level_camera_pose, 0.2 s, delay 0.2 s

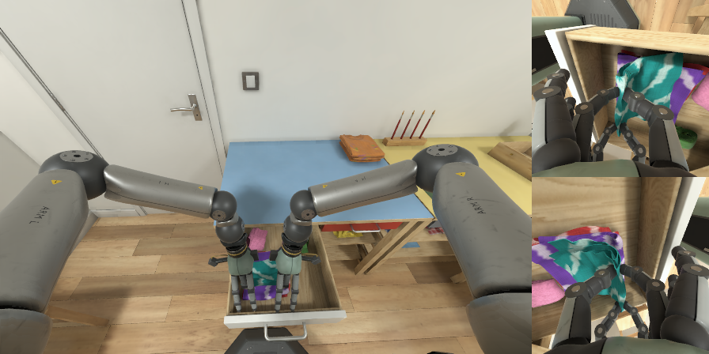R 52 652 191, -14 95 -28, 5 -27 -96, 0, tips 0 -13 144, 23 78 145, 0 5 146, -23 82 144. L -57 650 190, 17 95 -27, 0 27 96, 0, tips 0 10 144, 23 -77 146, 0 -6 147, -23 -78 145. Base. Camera 1414, 0 69 73, 100 0 0
R513663298486595472505473404000t500500500i500500500m500500500r500500500 L486663297517595473500527596000t500500500i500500500m500500500r500500500 B500500500

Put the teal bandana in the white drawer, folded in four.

R514666294486590460506460409000t500530482m500457465 L486665293517590460502540592000t500472482m500544465
